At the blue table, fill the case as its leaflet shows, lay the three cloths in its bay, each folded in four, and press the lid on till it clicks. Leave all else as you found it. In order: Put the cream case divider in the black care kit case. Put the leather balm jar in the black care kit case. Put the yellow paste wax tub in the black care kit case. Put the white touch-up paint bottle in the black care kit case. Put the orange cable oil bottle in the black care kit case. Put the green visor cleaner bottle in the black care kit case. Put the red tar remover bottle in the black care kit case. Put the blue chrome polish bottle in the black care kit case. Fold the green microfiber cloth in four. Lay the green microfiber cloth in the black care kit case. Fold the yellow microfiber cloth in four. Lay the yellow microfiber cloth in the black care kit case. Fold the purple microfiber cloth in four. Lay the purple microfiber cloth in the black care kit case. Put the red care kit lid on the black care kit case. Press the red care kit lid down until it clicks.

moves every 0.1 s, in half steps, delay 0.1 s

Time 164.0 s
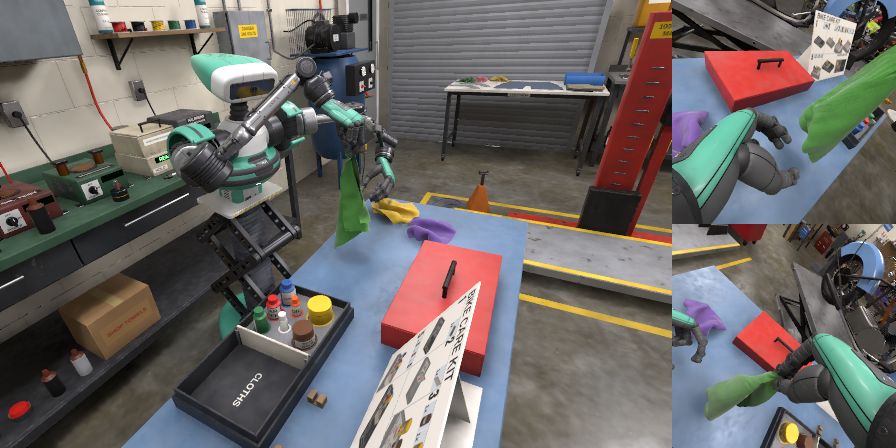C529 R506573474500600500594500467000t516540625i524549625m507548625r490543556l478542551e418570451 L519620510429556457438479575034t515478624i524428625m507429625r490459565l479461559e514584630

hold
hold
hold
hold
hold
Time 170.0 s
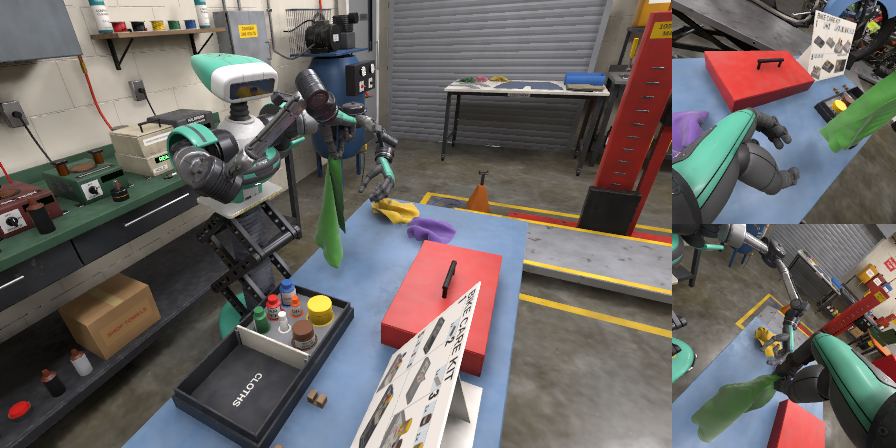C529 R496573472506599513541486590000t515541625i524548625m507550626r490543556l478542551e423579453 L520620510429556457438479575034t515478624i524428625m507429625r490459565l479461559e513584630

hold
hold
hold
hold
hold
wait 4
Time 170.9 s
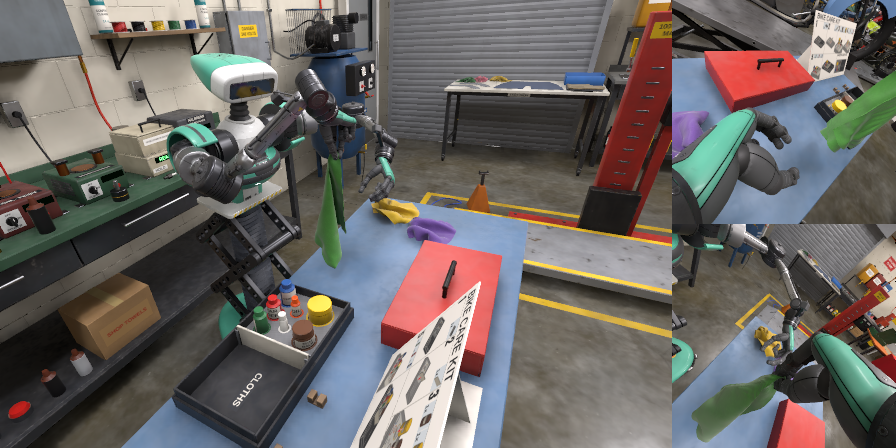C529 R496573472506599513542486590000t515541625i524548625m507550626r490543556l478542551e423579453 L519620510429556457438479575034t515478624i524428625m507429625r490459565l479461559e513584630

hold
hold
hold
hold
hold
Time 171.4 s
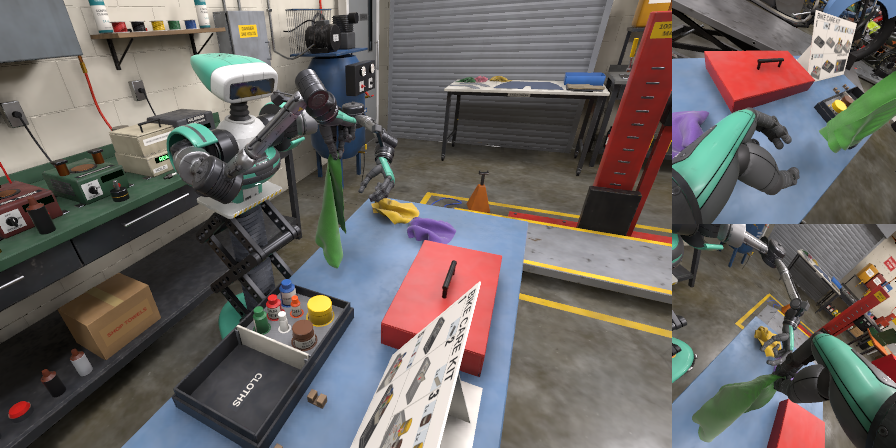C529 R496573472506599513542486590000t515541625i524548625m507550626r490543556l478542551e423579453 L519620510429556457438479575034t515478624i524428625m507429625r490459565l479461559e513584630

hold
hold
hold
hold
R525492482
R553486464
